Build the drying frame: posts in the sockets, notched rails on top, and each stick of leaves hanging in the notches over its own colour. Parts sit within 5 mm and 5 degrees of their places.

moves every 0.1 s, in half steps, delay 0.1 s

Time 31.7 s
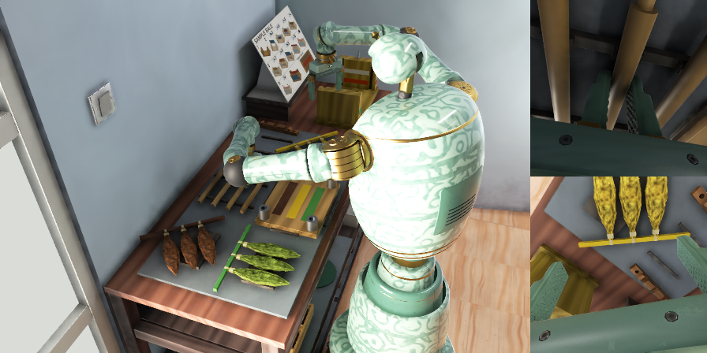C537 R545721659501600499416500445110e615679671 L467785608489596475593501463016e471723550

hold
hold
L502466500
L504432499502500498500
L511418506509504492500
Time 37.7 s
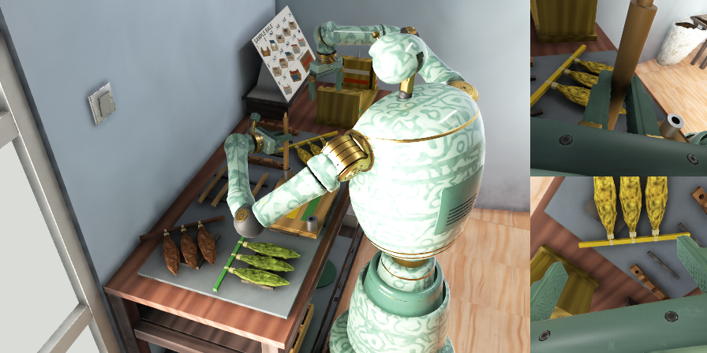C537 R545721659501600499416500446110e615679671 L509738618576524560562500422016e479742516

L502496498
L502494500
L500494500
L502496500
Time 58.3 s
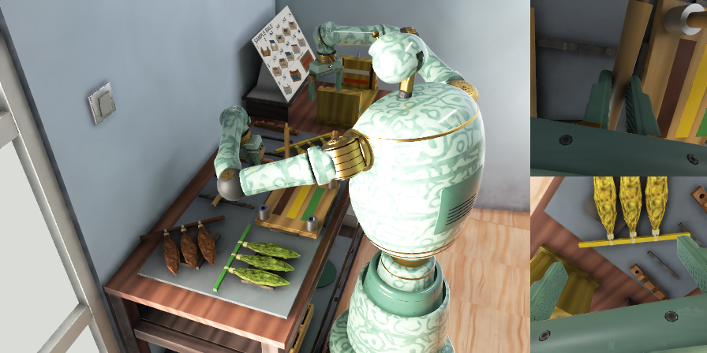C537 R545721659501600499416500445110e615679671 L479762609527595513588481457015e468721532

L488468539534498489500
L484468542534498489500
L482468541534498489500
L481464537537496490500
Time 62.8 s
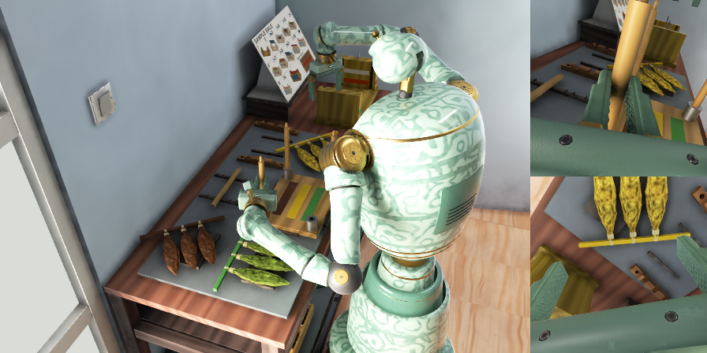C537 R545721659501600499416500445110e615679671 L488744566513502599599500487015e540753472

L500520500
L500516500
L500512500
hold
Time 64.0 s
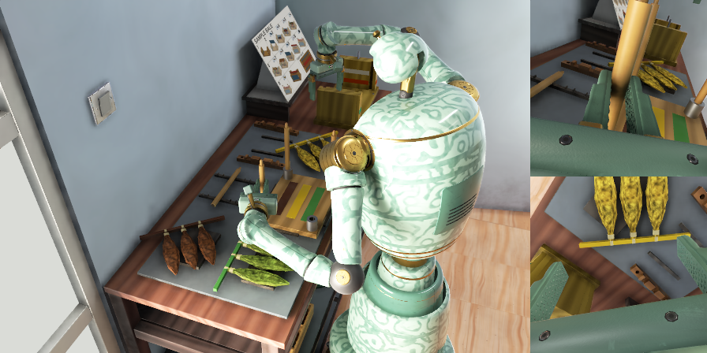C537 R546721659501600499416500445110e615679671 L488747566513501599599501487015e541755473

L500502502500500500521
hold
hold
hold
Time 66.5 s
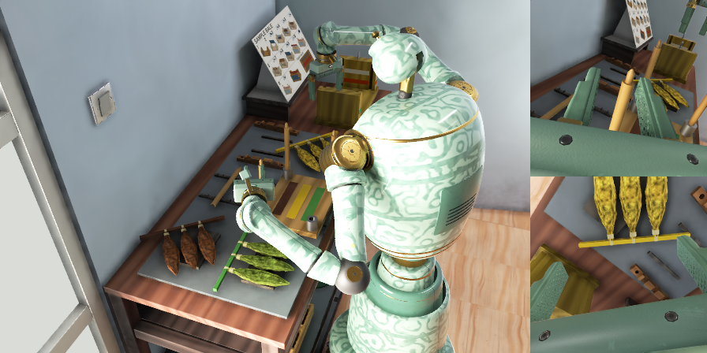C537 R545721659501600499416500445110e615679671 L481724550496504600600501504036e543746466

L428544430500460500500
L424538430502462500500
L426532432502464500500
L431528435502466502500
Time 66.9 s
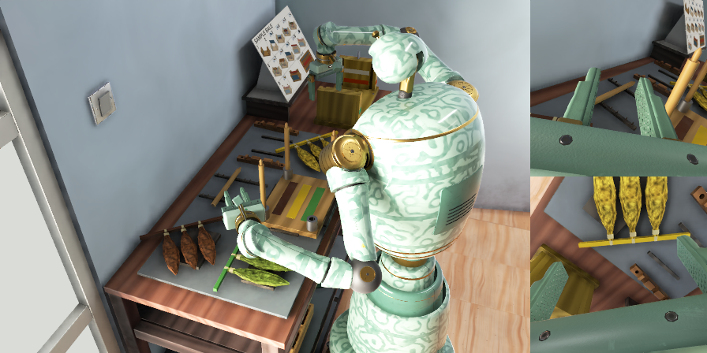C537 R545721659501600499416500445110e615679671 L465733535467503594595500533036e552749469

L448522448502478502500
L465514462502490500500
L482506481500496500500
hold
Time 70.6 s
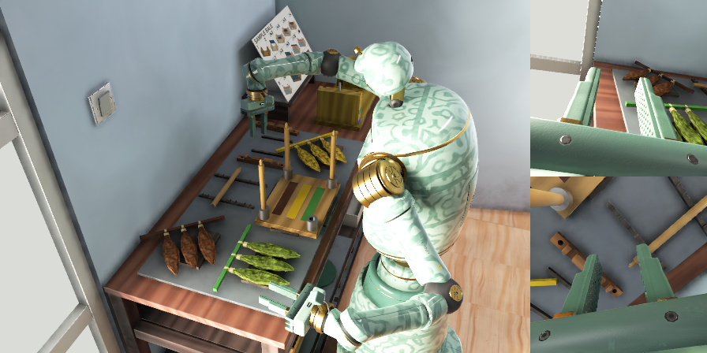C537 R484738621498598480421486440036e549693663 L489738448414502551551500586036e598753454

R482534522486536501500
R480534523486534501500
R480534523486534501500
R480536523486534501500
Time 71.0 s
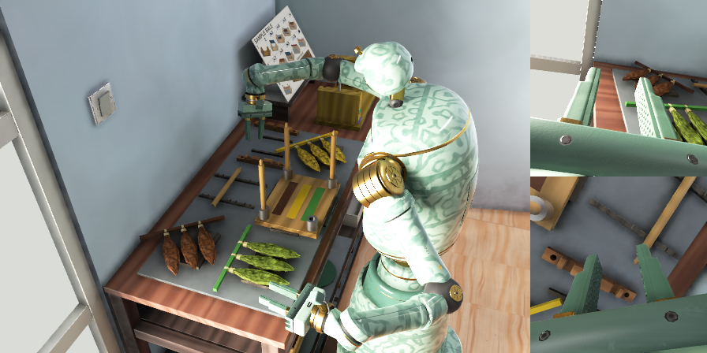C537 R479746627491595470408481466036e552699666 L489738448414502551551500586036e598753454

R482538522486534501500
R482538520488534501500
R479538519488536503500
R479538517486536503500
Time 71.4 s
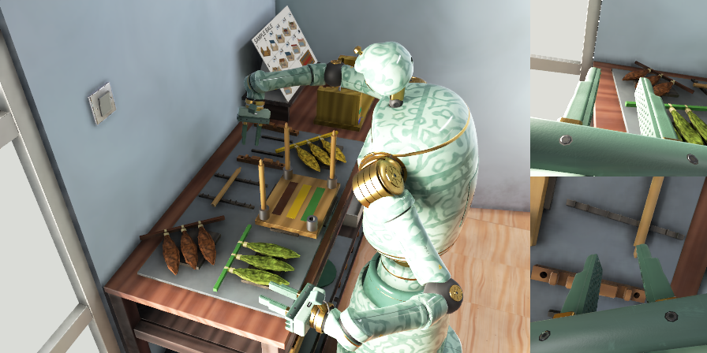C537 R475755631482592464403478493036e554706669 L489737448414502551551501586036e598753454

R480538512486534501500
R480540510488534501500
R478540505488532503500e506520501
R480536500488530503500
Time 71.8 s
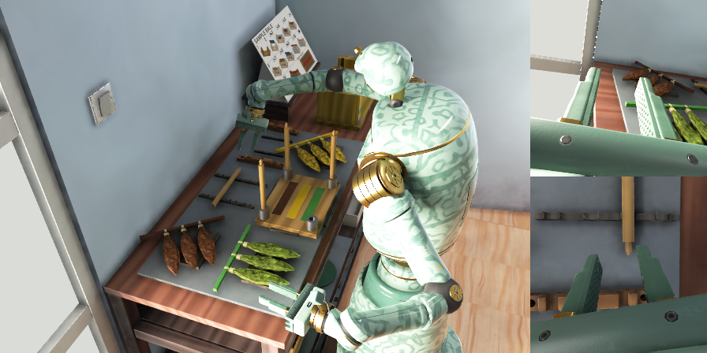C537 R470764634471588462405478522036e556712670 L489738448414502551551500586036e598753454

R482534494492522502500
R488530490496512501500
R492516493498506500500
hold
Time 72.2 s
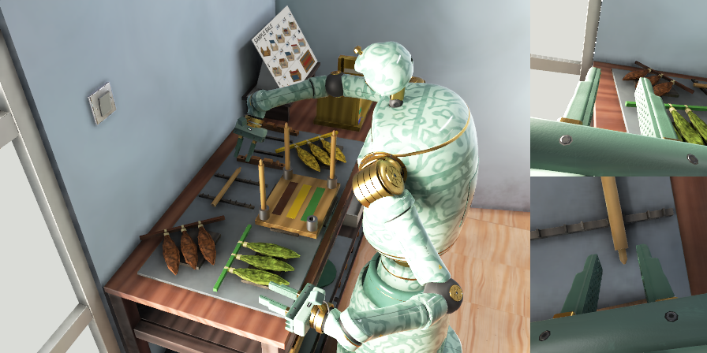C537 R467771633465586462409479536036e556716668 L489738448414502551551500586036e598753454

hold
hold
hold
R492520491
R484538483
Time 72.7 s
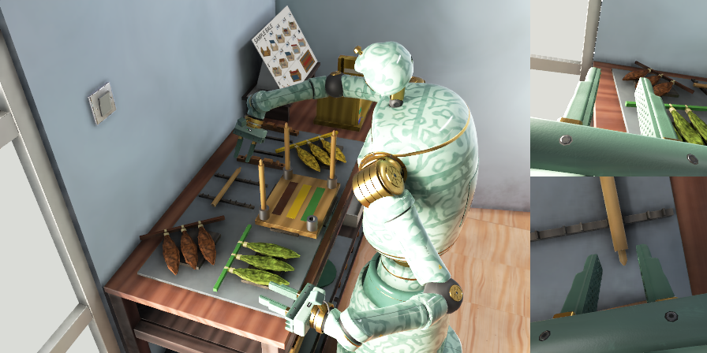C537 R466771633465585462409479537036e556717668 L489737448414502551551500586036e598753454

R483544479
R484538481
R489528486
R494518491
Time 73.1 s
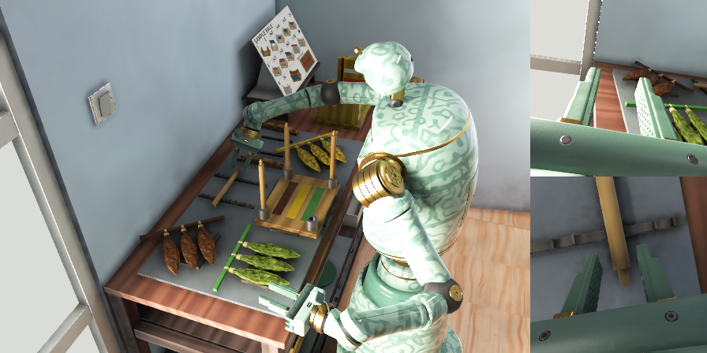C537 R462781628465585461409480536036e552721662 L489738448414502551551500586036e598753454

R497508497
R498502498
R500500498498502500500
R500500500
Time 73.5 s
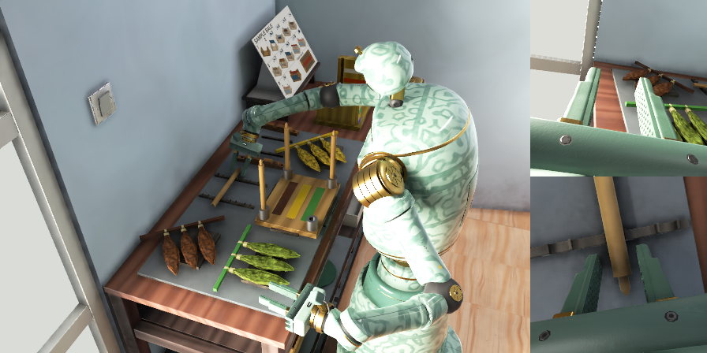C537 R462783627465585461409479537036e551723660 L489738448414502551551500586036e598753454

hold
R500498500500500500464
hold
hold
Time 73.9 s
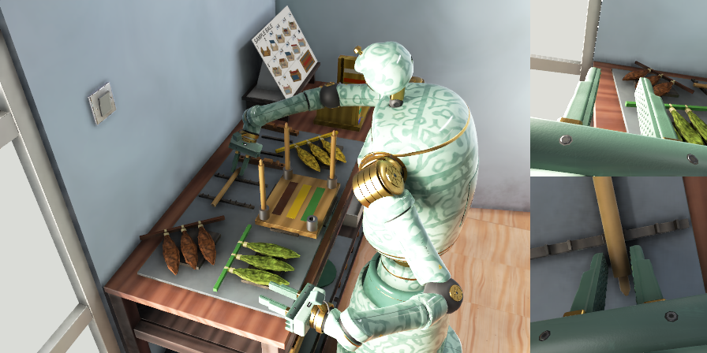C537 R461783627465585461410480537016e551723660 L489738448414502551551500586036e598753454

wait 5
R502498500
hold
hold
R502468500
R504434499
R504408499498504498500e503448524
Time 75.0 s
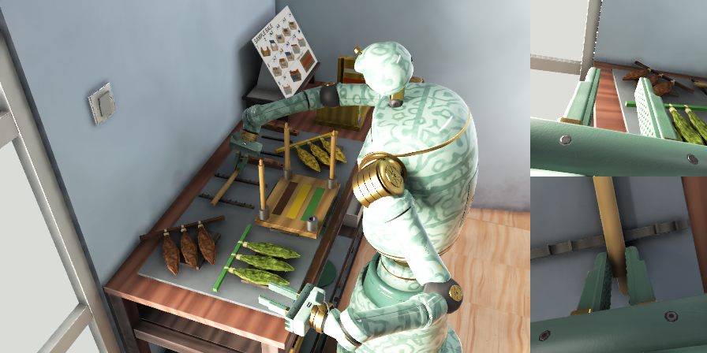C537 R462780627465585461409480537016e551722661 L489738448414502551551500586036e598753454

R507398494495510497500e505442525
R512398491491520494500e511446524
R517404486484526493500e515450523
R524416480482530492500
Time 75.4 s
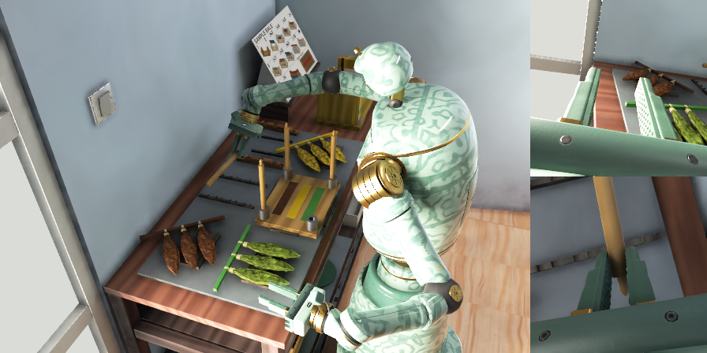C537 R463759626463585462413483546016e553710667 L489737448414502551551500586036e598753454

R530426477481532490500
R535436474483530489500
R539442471483530489500
R544448468483530487500
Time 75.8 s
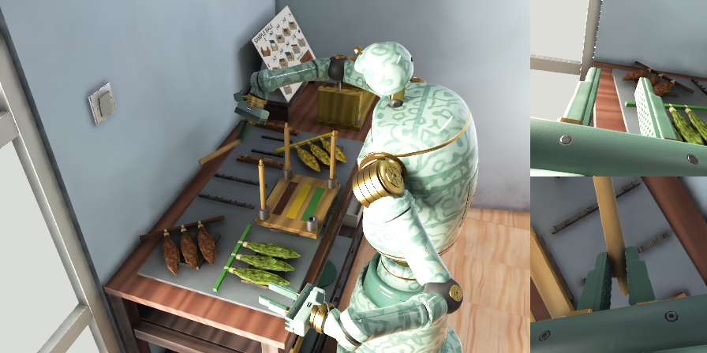C537 R469742621459582460426495567016e558701672 L489738448414502551551500586036e598753454

R548458467483530487500
R550466465483532487500
R549468463483532487500
R547472463483530485500e518462506
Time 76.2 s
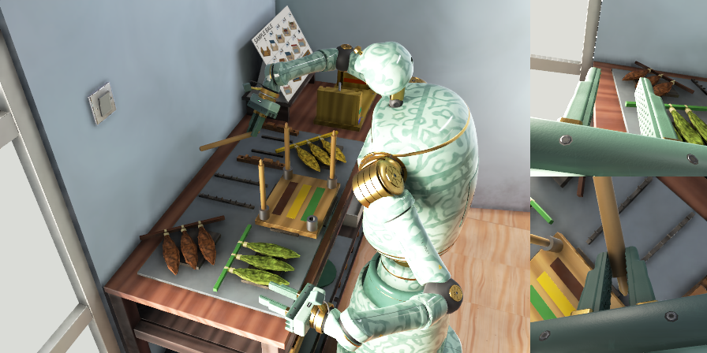C537 R479732614456581461445511583016e563693676 L489738448414502551551500586036e598753454

R547476461483530485500
R547480463485530485500
R545484462484528483500
R543486460484528483500
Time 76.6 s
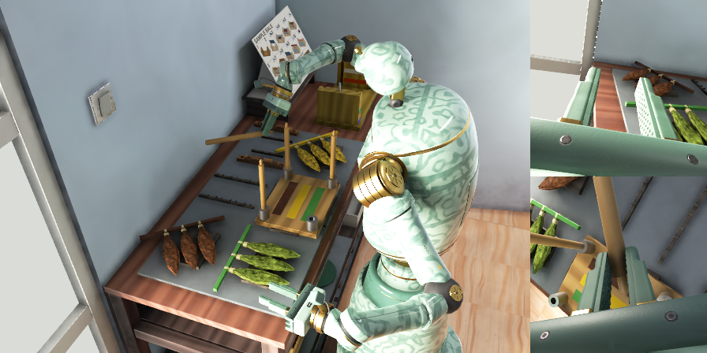C537 R490727606456581461468526591016e567686677 L489738448414502551551501586036e598753454

R542490458484528483500
R540494457484530483500
R538498457484528481500
R534506456483526479500
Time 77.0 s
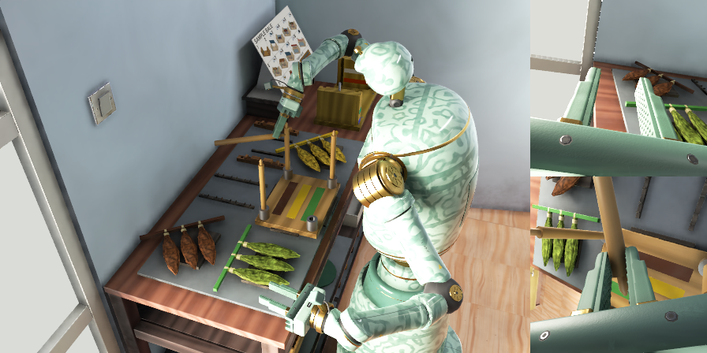C537 R499725597457582462493539592016e567679675 L489738448414502551551500586036e598753454

R531510454483528479500
R529508455485526479500
R530504457485524479500
R530500457483524479500
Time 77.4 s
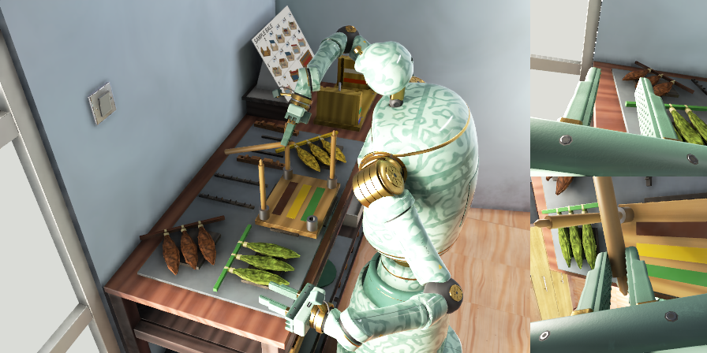C537 R506727587462584460519549585016e563675671 L489738448414502551551500586036e598753454

R530498459483524477500
R530494459484522475500
R530492461484522475500
R529488461484520475500
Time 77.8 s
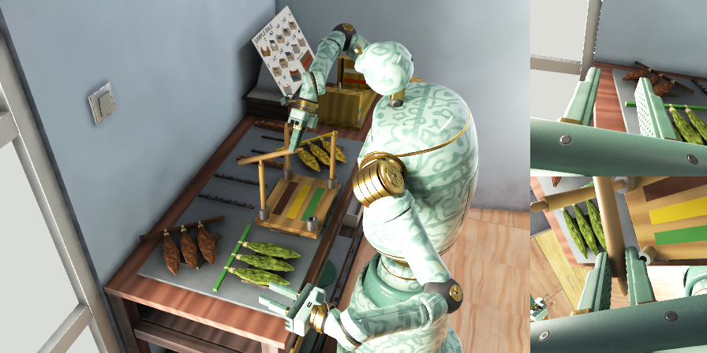C537 R512726577469585456543553573016e559671666 L489738448414502551551500586036e598753454

R529486463482520473500
R527484466482518473500
R527484466482516473500
R525482466482516471500
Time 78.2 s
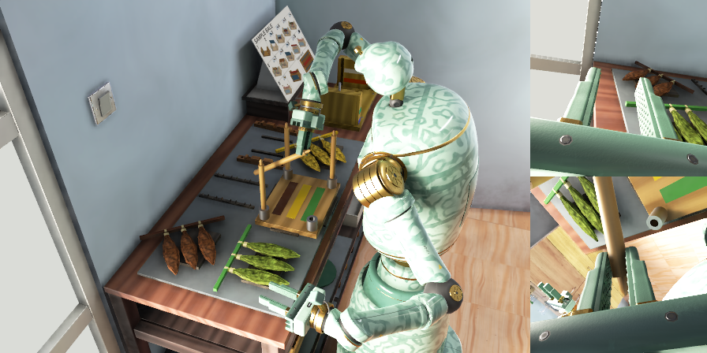C537 R519724569479584449564551557016e557668663 L489738448414502551551500586036e598753454

R524482468482516471500
R522482469484514471500
R522480467482512471500
R518478468482512471500
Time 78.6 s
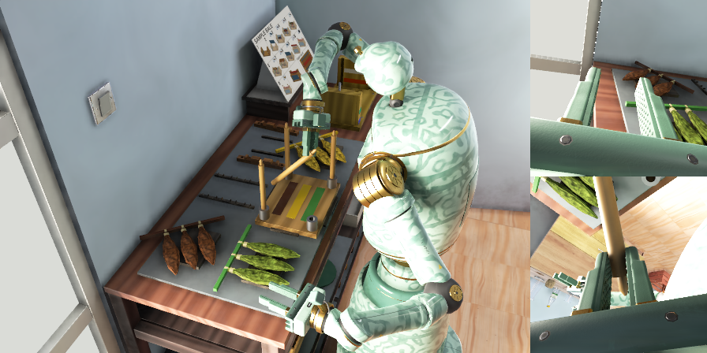C537 R524720562491580440581541542016e555668661 L489738448414502551551500586036e598753454

R514478468482512471500
R508476470479510470500
R502478473479508470500
R495484475479508470500
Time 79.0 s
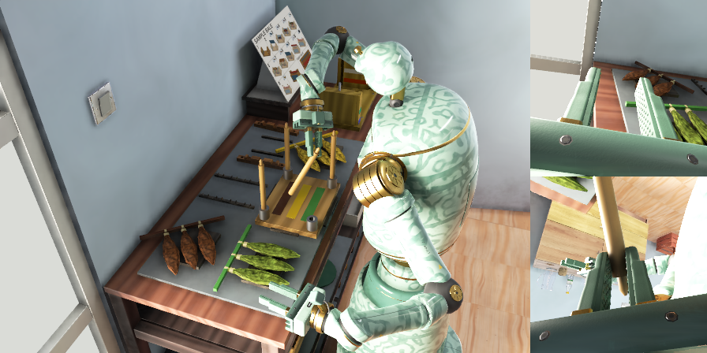C537 R527715554502571429592526529016e552672660 L489738448414502551551500586036e598753454

R491496475480508472500
R493514479482508473500
R497528486482506475500
R501534494486504481500
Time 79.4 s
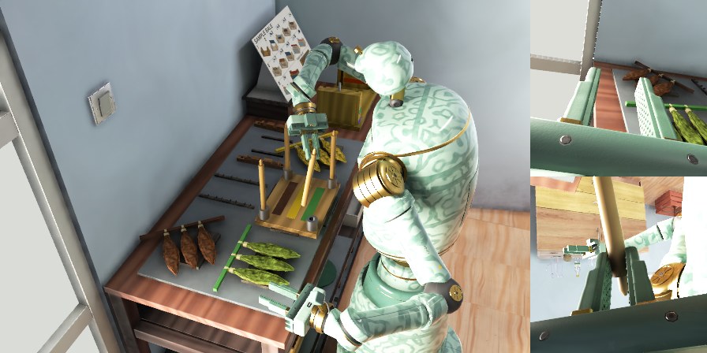C537 R525714549512558419597509521016e548682659 L489738448414502551551500586036e598753454

R502534498492502490500
R502522500
hold
R500500500500500500500
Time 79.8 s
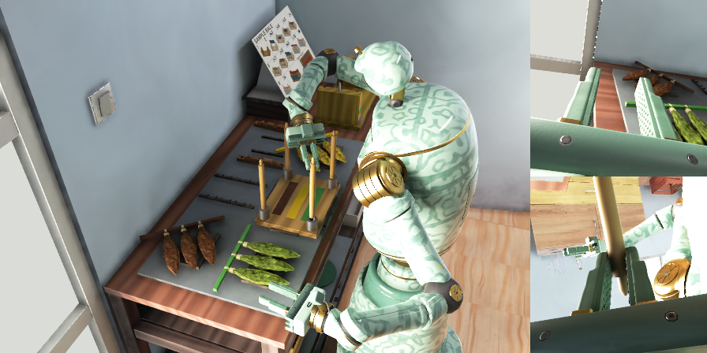C537 R525721548516550415598501519016e547691660 L489738448414502551551500586036e598753454

hold
hold
R500504502500500498500
R500508502
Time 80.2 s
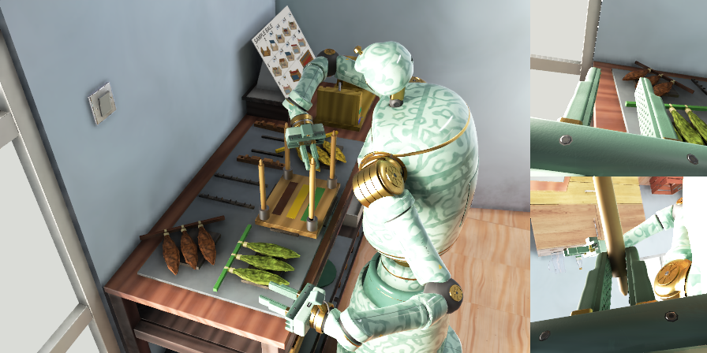C537 R525721548516550415598501519016e547691660 L489738448414502551551500586036e598753454

R500510502
R500510502
R502508500
R502508500
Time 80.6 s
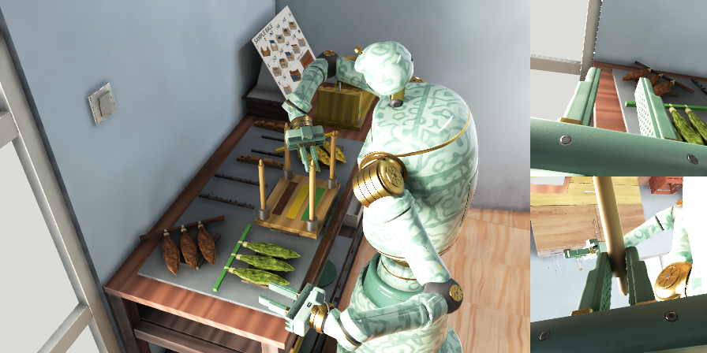C537 R525723548517550415598500519016e547693660 L489738448414502551551500586036e598753454

hold
hold
hold
R502512500
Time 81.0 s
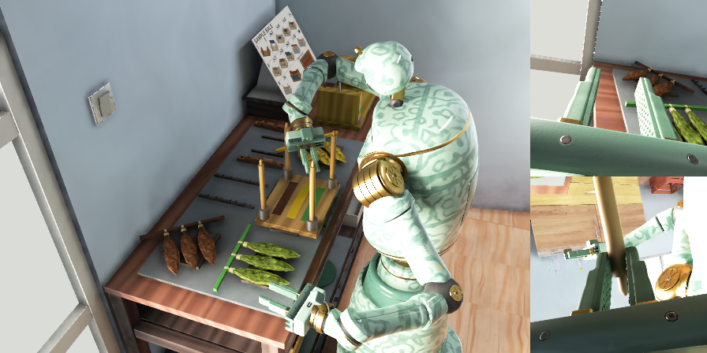C537 R525724548516550415598500519016e547694660 L489738448414502551551500586036e598753454

R502522500
R502526500
R500526500
R500526500
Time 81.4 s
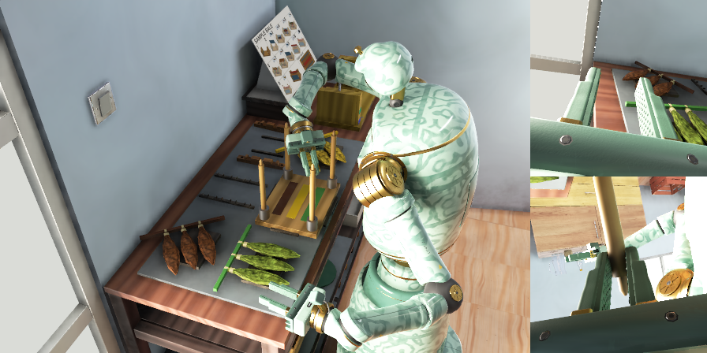C537 R525728548516550415598500519016e547696660 L489738448414502551551500586036e598753454

R502524500
R502520500
R502518500
hold
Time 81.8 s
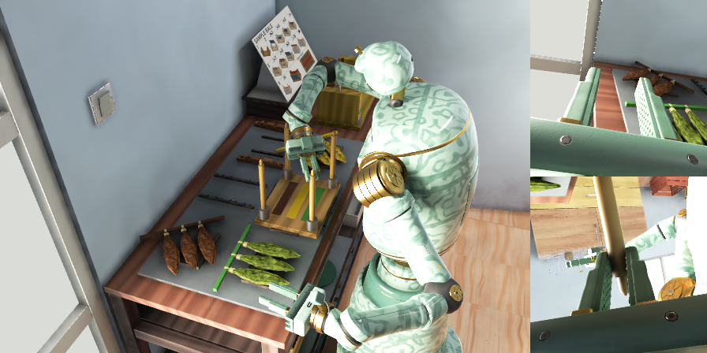C537 R525732548516550415598500519016e546699660 L489738448414502551551500586036e598753454

hold
R500512498
hold
hold
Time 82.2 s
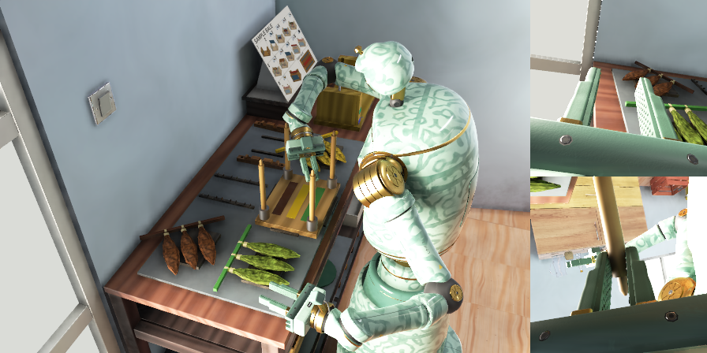C537 R525732548516549415598500519016e546699661 L489738448414502551551501586036e598753454

R502506500
R502500500e498488498
hold
R502500500502500500520
hold
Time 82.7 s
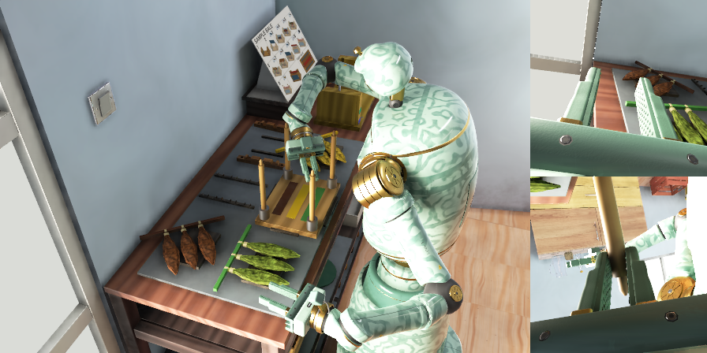C537 R525732548517549415598500519016e546698660 L489738448414502551551500586036e598753454

hold
hold
hold
hold
R495484526
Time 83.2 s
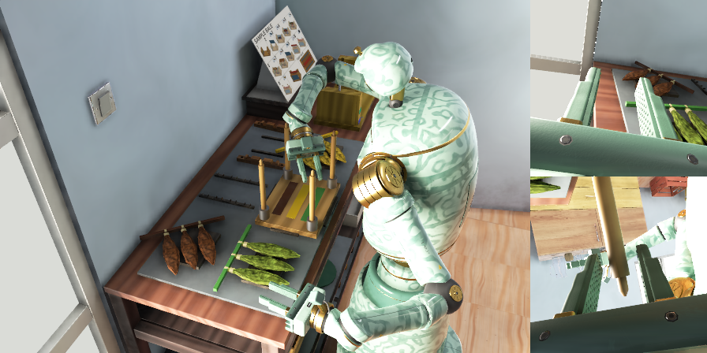C537 R525733548517550415598500519036e546697660 L489737448414502551551500586036e598753454

R487470552502498502500e527502531
R478472568508496510500e532498534
R469480574516494519506e529482529
R460488572521492524500e520468518
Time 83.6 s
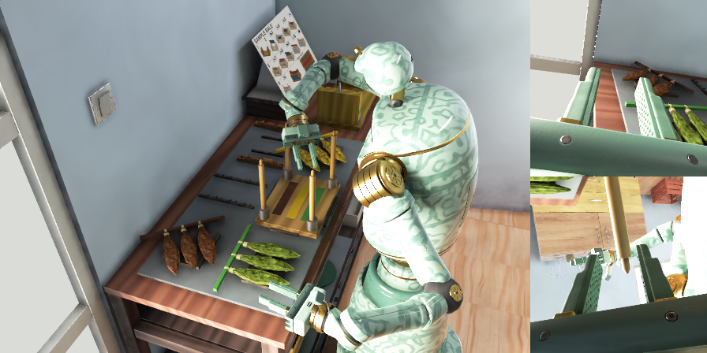C537 R522727560515554418598504521036e551697666 L489737448414502551552501586036e598753454

R457494566524490526500
R453498565524490526500
R448500564524488526500
R442502564523486524500
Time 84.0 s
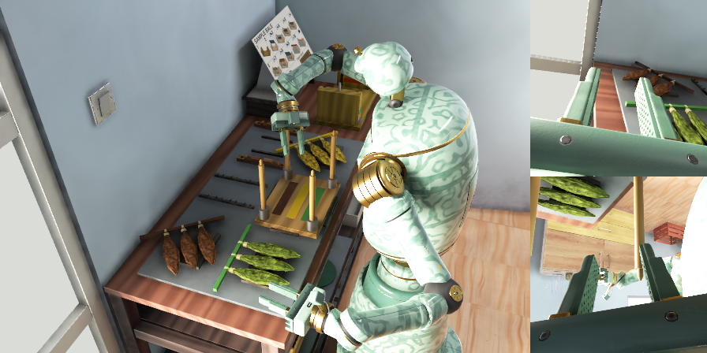C537 R512726576509570429594519530042e555691668 L489737448414502551551500586036e598753454

R438506564525484521500
R439510568525482521500
R442514572525482521500
R447520577527480519500
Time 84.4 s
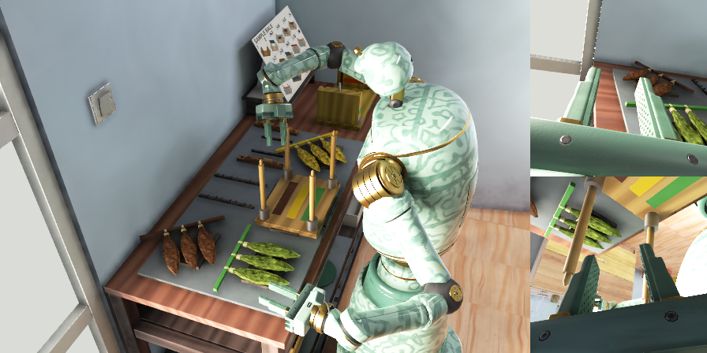C537 R498728591504583444585527546042e553687666 L489738448414502551551500586036e598753454

R450524584526478517500
R460532590526478515500
R467540593525476513500
R475546593527476513500
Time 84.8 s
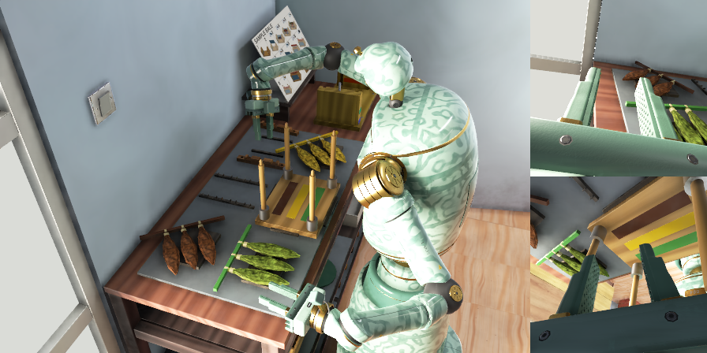C537 R488734610502592461572526564042e551687665 L489738448414502551551500586036e598753454

R481552592527476511500
R489558592526474509500
R494564589526474507500
R499572580526474505500
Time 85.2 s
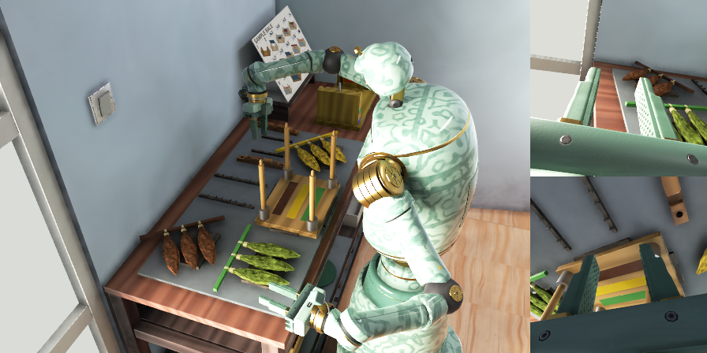C537 R485745630501598480556516581042e552692666 L489738448414502551551500586036e598753454

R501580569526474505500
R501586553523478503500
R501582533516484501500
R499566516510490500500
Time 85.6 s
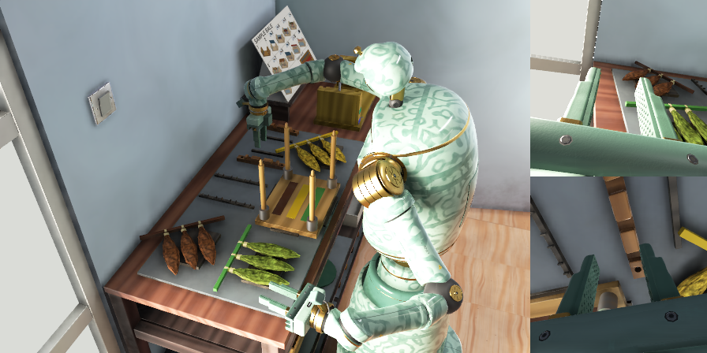C537 R485763644501600497541503591042e553700668 L489737448414502551551501586036e598753454

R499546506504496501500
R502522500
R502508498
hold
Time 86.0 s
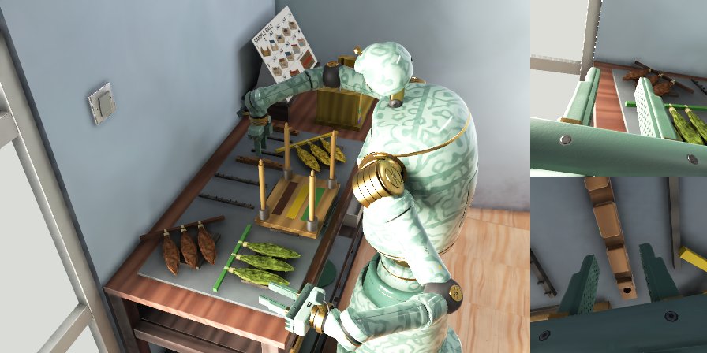C537 R485772645501600500538500593042e553706667 L489737448414502551551501586036e598753454

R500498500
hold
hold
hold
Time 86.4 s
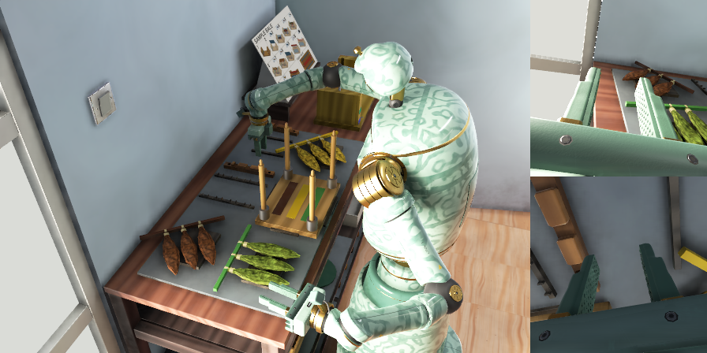C537 R485772646501600500538500593042e553706667 L489738448414502551551500586036e598753454

R497498497
R482486483
R464476465498500498500
R449482452
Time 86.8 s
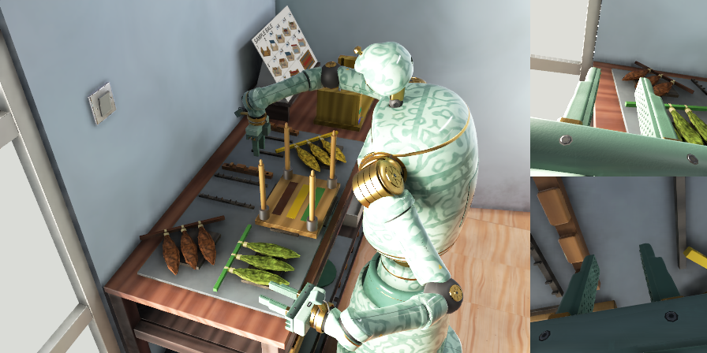C537 R482770643501600499538500593042e551706665 L489737448414502551551501586036e598753454

R446496450500500502500
R460510464503498503500
R477520478
R490516492502500502500
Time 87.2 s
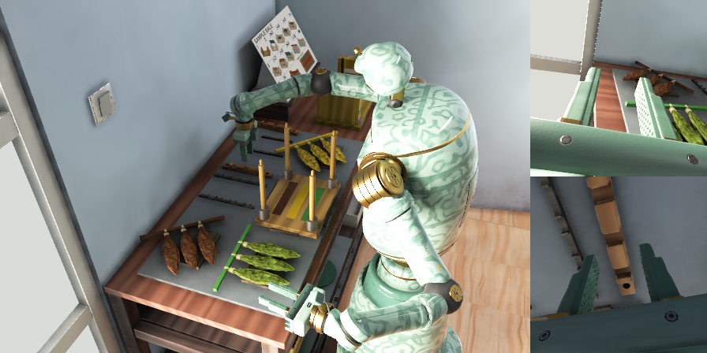C537 R472770634501600500537500593042e541706654 L489738448414502551551500586036e598753454

hold
hold
hold
R502524500498500500500
R502548500
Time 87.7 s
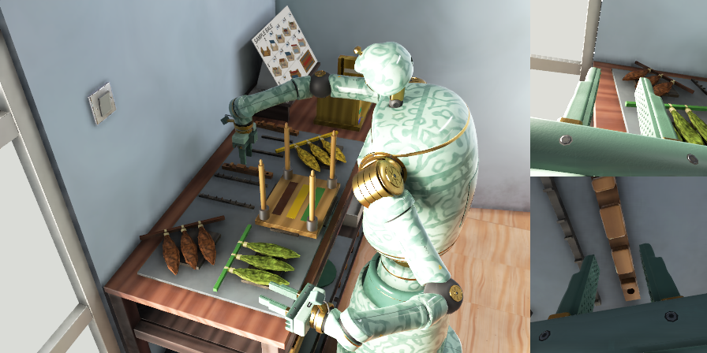C537 R471771633500600500537499593042e540707652 L489738448414502551551500586036e598753454

R500554500
R500546500
R502532500
R502520500
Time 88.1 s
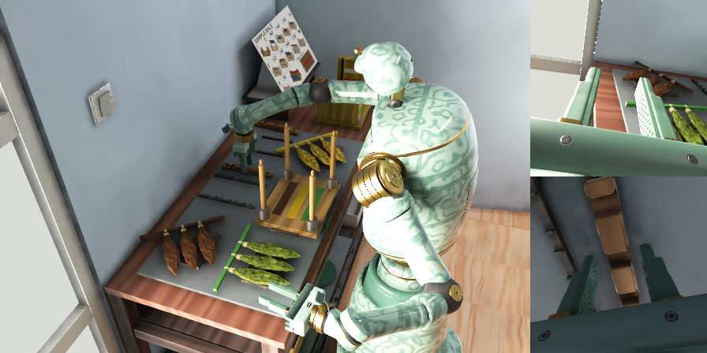C537 R471782633500600500537500593042e540713650 L489738448414502551551500586036e598753454

R500510502
R500506500
hold
hold
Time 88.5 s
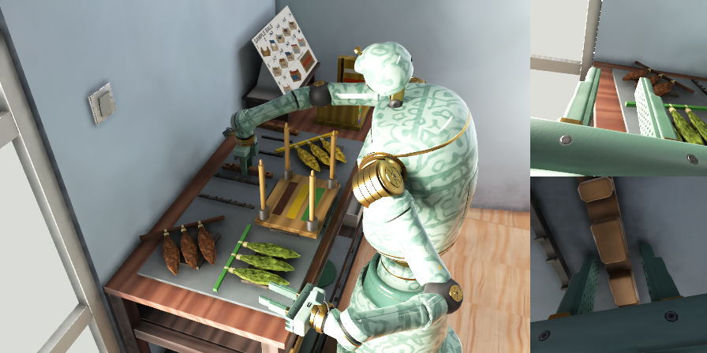C537 R471785633500600500537500593042e540715649 L489738448414502551551500586036e598753454

R502498500500500500460
R502498500500500500460
R500498500500500500467
hold
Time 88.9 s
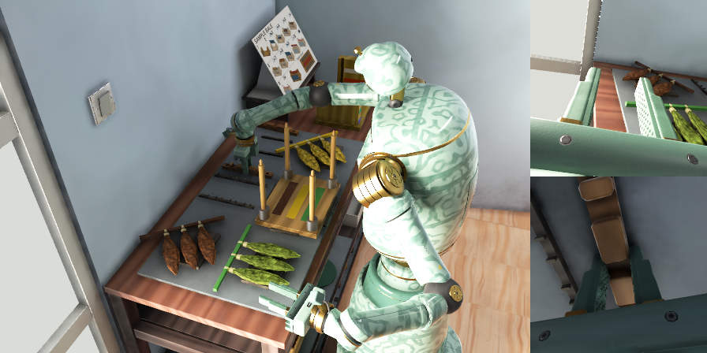C537 R471785633500600500537500593022e540715649 L489738448414502551551500586036e598753454

hold
hold
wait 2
R502468500e500476508
R502434502e502456518
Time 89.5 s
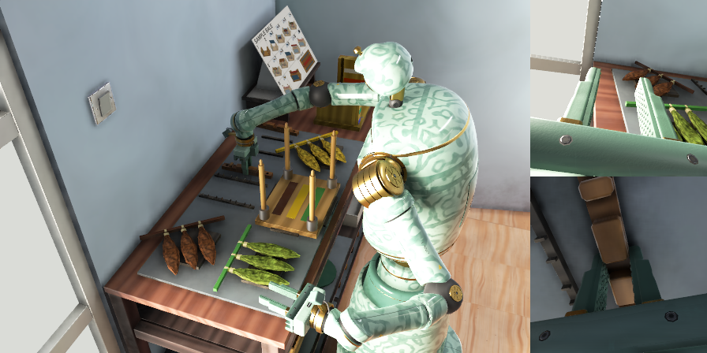C537 R471785633500600500537500593022e540715649 L489738448414502551551500586036e598753454

R511410506
R524400509
R538398514500500498500
R551402518501498496500
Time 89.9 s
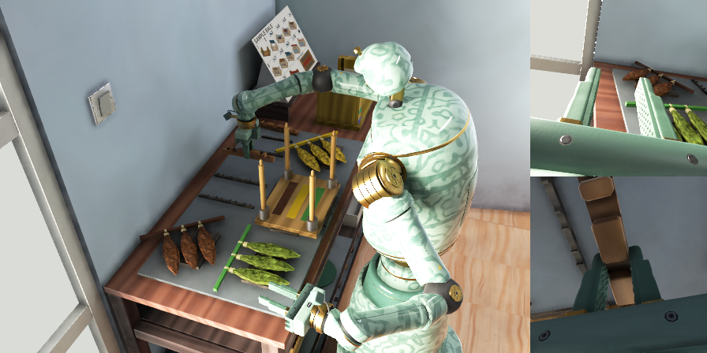C537 R475765635500600500537500593022e543704655 L489738448414502551551500586036e598753454

R559406518
R562410513
R567410506500498498500
R567414498
